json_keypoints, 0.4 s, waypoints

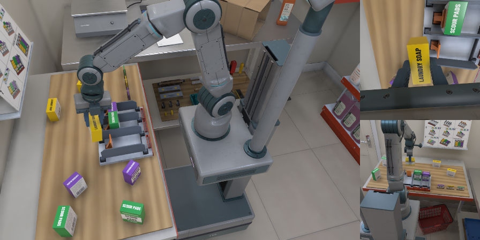R 509 4 195, 16 2 -99, -98 -15 -16, 35. Base. Camera 379 640 918, -18 -62 -77, -97 23 4
{"arm": {"points": [490.5, 0.7, 313.4, 536.4, 7.6, 199.4, 482.5, -0.5, 190.6]}, "base": [0.0, 0.0, 0.000]}

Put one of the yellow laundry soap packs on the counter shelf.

{"arm": {"points": [403.8, 9.4, 294.7, 453.3, 10.5, 183.1, 409.2, 9.7, 172.7]}}
